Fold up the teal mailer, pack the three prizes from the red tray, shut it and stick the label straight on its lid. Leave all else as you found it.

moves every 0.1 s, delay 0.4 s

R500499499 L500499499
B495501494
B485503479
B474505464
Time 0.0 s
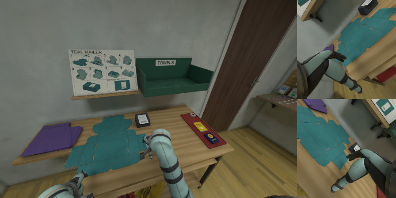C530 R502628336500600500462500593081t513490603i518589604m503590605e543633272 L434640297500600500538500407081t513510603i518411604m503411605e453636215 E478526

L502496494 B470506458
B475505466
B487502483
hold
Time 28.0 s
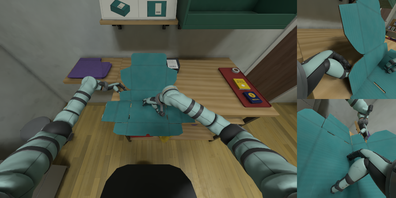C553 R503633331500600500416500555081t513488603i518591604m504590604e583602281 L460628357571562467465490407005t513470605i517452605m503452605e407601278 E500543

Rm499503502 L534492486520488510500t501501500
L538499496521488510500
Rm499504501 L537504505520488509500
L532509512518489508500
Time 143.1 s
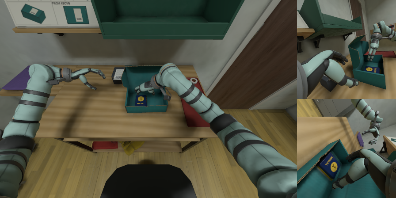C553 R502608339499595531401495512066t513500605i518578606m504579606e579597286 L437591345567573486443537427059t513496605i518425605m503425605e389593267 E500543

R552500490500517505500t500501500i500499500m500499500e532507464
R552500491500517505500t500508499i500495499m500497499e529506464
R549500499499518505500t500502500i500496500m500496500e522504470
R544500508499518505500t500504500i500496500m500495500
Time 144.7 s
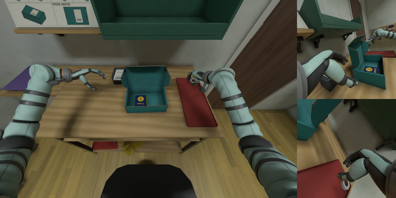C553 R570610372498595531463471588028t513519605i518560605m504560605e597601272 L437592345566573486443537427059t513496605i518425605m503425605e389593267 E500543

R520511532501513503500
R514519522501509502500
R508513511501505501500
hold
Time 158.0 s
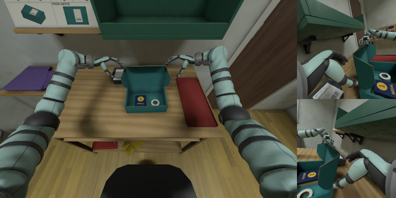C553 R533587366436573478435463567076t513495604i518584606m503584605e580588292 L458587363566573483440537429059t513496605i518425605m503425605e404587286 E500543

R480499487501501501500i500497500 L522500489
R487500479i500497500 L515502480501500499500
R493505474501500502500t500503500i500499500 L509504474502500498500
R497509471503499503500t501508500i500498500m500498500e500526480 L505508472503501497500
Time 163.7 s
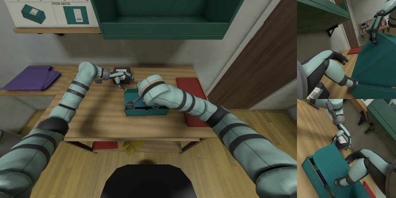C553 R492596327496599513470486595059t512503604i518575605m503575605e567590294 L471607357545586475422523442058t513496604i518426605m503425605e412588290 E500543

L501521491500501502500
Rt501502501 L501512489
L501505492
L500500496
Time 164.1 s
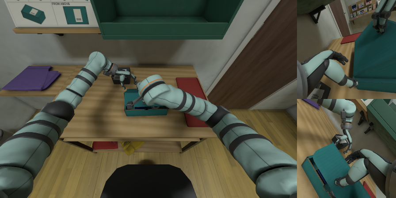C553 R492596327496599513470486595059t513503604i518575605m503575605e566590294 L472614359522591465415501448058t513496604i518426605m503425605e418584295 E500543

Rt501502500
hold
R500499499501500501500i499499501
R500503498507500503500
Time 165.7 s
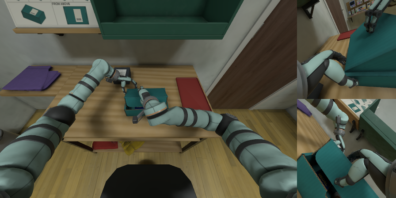C553 R492607329487590542473456586058t513504604i518575605m503575605e576597288 L472620356521591465415500448059t513496604i517425605m503425605e417587293 E500543

R500499499500500500500
Rt499505500i500497500
Rt499506500i500497500m500499500 Li501502500
Ri500496500
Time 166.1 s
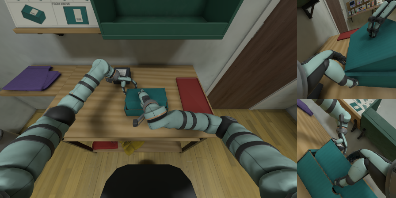C553 R492609328487590541473457586062t514501604i518577605m503576605e577598287 L472620356521591465415500448059t513496604i517425605m503425605e417587293 E500543

Rt499506500m500498499 Li502502500
Rt499507500
R500501500 L500499499
R501503502499500499500i500496500 L499500500
R501503502t499507500
Rm500499501 Li500502500
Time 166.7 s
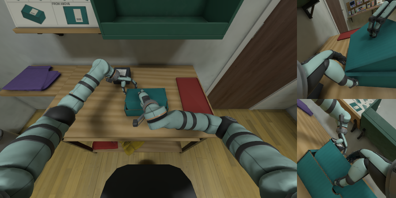C553 R492609328487590541473457586061t513502604i518576605m503575605e577598287 L472620356521591465415500448059t513496604i518425606m503425605e417587293 E500543

Rt498508501
Ri500496501
Rm501499501
Li499502500
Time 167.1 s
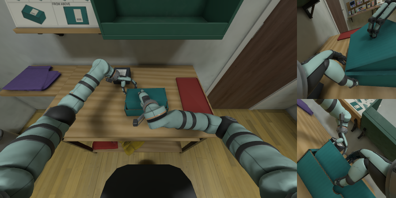C553 R492610329487590541473457586060t513502604i518575605m503574605e577598287 L472620357521591465415500448059t513496604i519425605m503425605e417587293 E500543

Rt499508500 Lt500499500m500501500
R501500499493497498500 Lt500493500i500506500m500506500
R502497497484493494500 Lt500488500i500512500m500512500
R503497495480490491500i500497500 L494489501501499500500t500488500i500512500m500512500
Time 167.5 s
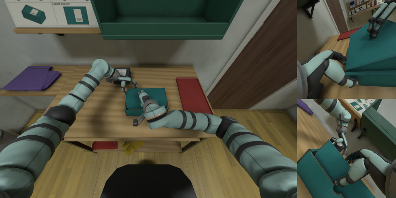C553 R492610329487590541473457586059t512503605i518574606m504574606e577598287 L472620357521591465415500448059t513496604i518425605m503425605e417587293 E500543

R505501492480489491500m500499499 L483473503501498500500t500501500i500512500m500505500
R508505489482489492500t499503499 L480467504505494500500i500505500m500505500
R511508489486489493500t500498500i500498500m499499499 L483474504510488501500t500500499i500501500m500501500
R508509492491492495500t501495500 L487482503512484501500t500491499i500502499m500502499
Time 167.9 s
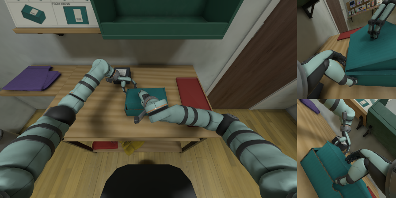C553 R493610327492597522462476590056t513507605i518575606m504576606e577594290 L471619357522591466415500447042t512489605i518433605m503436605e416586293 E500543

R504509497t501494500 L489486504514481500500t500498500i500503500m500501500
R501506499499499500500 L490489504516479500500t500495500i500502500
R501502499i500499500 L490489504516479500500t500496500m500501500
R507491500499499500500m500501501 L491489503516480500500t500495500
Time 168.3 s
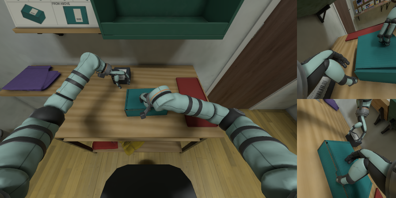C553 R496614323500600501448499585053t512508605i518574606m503574605e580590291 L463608360525595481424507435037t513488604i518438605m503439605e406585289 E500543

R518474501499498501500 L491489504516480500500i500502500m500502500e497519482
R531469505498496504500i500501500 L492489504516480500500t500493499i500506499m500503499
R544478509497494506500i500502500 L493489503516479500500t500499500i500501500m500501500
R551486511496492507500 L493490504517479501500i500498500m500499500
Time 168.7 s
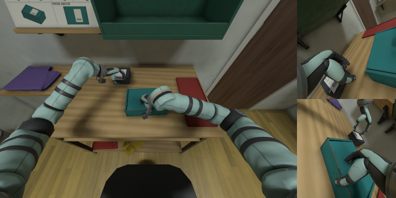C553 R498614323500600500447500585057t513504605i518573605m503575605e582590291 L459604363526596513448525418030t513483604i518440605m503440605e399591280 E500543

R553490512496491507500 L493490504517479501500
R554491514496491508500 L492492504516480501500
R553490514495491508500 L492496504514481501500
R553490514496492507500e524494478 L494508504511485501500
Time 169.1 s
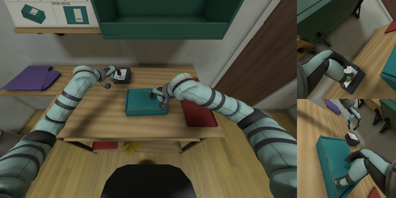C553 R515604326492600495439499579058t513504605i518574606m503575606e599584285 L454599366517589543475546415025t513480604i518442605m503442605e402601273 E500543

R553491513496492507500e517496482 L497524502507490501500
R552492513496491507500e512494488 L498525500504495501500
R552491513496490507500e507493494 L499511499
R538493509497493505500
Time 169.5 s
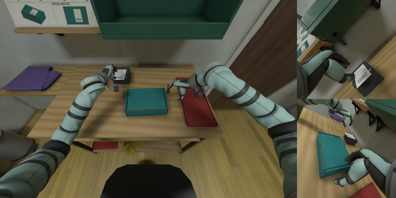C553 R538600332481597487430495571058t513504605i518575606m503575606e614580273 L450598369503578563497563422027t513480604i518441605m503441605e412611267 E500543

R515496503499497502500
hold
hold
hold
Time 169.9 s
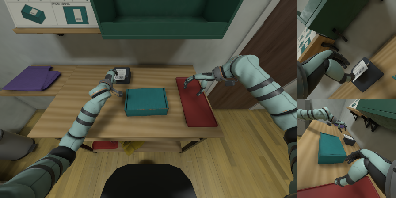C553 R559597337472594479422491562058t513504605i518575606m503575606e618577269 L450605369500575566500566425027t513481604i518441605m503441605e414615263 E500543

hold
R500499499 Le498498502
Le485489507
Le473480511
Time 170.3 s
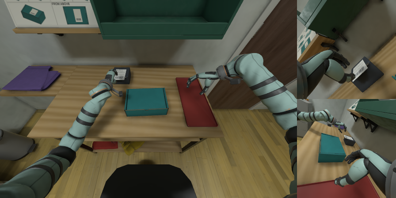C553 R559597338472594479422491562058t513504605i518575606m503575606e618577269 L450605369499575566500566425027t513481604i518441605m503441605e414615264 E500543

L499499500e470475513
L499499500500500499500e472472514
Le477473513
L499498498
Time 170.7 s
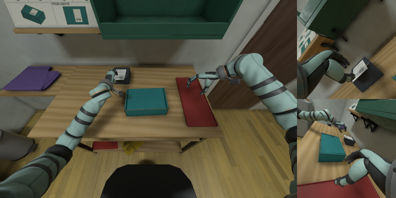C553 R559597338472594479422491562058t513504605i518575606m503575606e618577269 L450605369499575566500566425027t513481604i518441605m503441605e408610266 E500543

hold
hold
hold
L499511508
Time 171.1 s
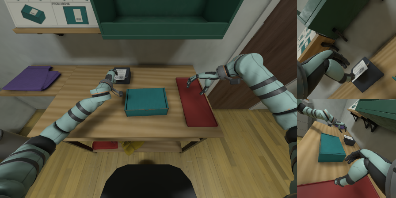C553 R559597338473594479422491562058t513504605i518575606m503575606e618577269 L450605369500575566500566425027t513481604i518441605m503441605e399601270 E500543

L498523517500501500500e507500507
L498522517
L499515514
L499510512
L500506510
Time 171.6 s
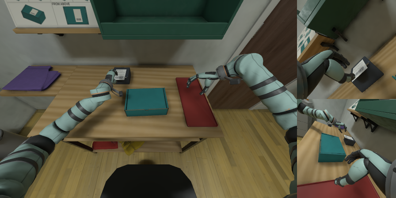C553 R559597338473594479422491562058t513504605i518575606m503575606e618577270 L450609372500575566500566425027t513481604i518441605m503441605e400601271 E500543

L500502506
hold
hold
hold
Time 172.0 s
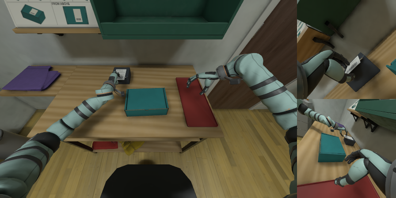C553 R559597338473594479422491562058t513504605i518575606m503575606e618577269 L449616378500575566499566425027t513481604i518441605m503441605e403602273 E500543

hold
Lt500498500i500502500m500502500
Lt500496500i500504500m500504500
Lm500504500
Lt500496500i500504500m500505500
Lt500497500i500504500m500504500
Lt500497500i500504500m500505500
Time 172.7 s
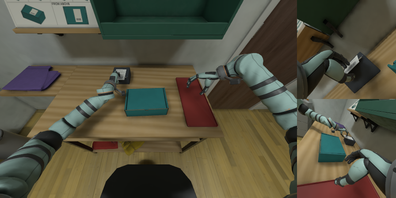C553 R559597338472594479422491562058t513504605i518575606m503575606e618577269 L450616380500575566499566425026t513480604i518442605m503442605e404602274 E500543

Lt500497500i500504500m500505500
Lt500497500i500504500m500505500
Lt500497500i500504500m500505500
Lt500497500i500504500m501500500
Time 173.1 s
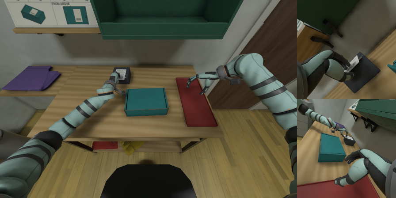C553 R559597338472594479422491562058t513504605i518575606m503575606e618577269 L450616380500575566499566425016t513475604i518447605m503447605e404602274 E500543

Lt500496500i500505500
Lt500495500i500505500m500500499
Lt500499500i500501500m500501500
Lt500494498i500503498m500503499
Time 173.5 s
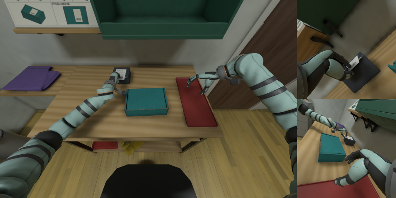C553 R559597338472594479422491562058t513504605i518575606m503575606e618577269 L450616380500575566499566425009t513473604i518451605m503451606e403602274 E500543

Lt500493497i500504498
Lt500491497i500505498m500504499
Lt500492498
hold
